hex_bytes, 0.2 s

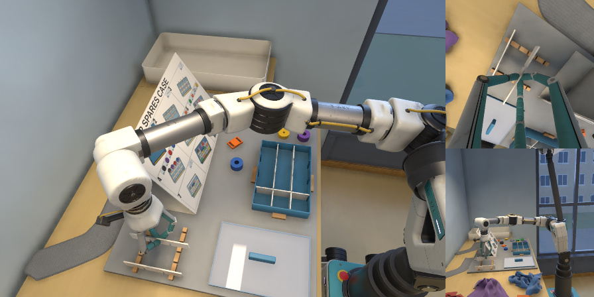R -190 725 274, 0 100 0, 20 0 98, 0, tips 0 -7 199, 4 4 199, -4 4 199. Base. Camera 816, -3 79 61, 100 3 0

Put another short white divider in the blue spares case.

6579097BC800800800E8B8008008008097F280E8017F17FF800800800
